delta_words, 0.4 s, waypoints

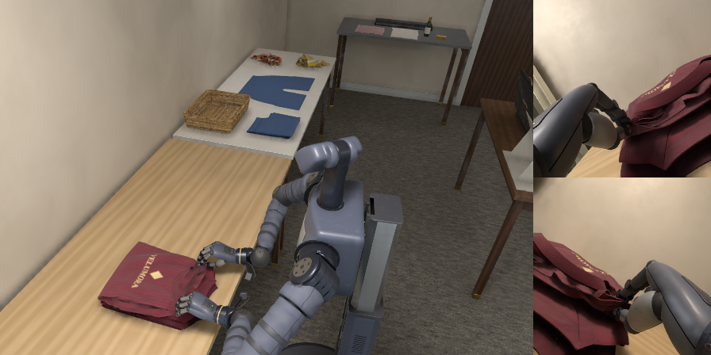R -198 1184 1159, -79 62 4, -62 -79 3, 3, tips 12 33 123, 21 49 125, 5 52 127, -13 49 122, -28 51 110. L -236 1182 958, -75 61 25, 58 79 -19, 0, tips 15 -39 124, 19 -54 126, 6 -54 127, -13 -49 122, -28 -51 109. Base. Camera 1254, 2 56 83, 100 -4 0

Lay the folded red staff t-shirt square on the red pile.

R right 0 tipaway 0 open 29t504491502i500521500m499518498r500520499l500520499 L right 0 tipaway 0 open 32t500516500i502484499m498484497r500480499l500481500 B500500500
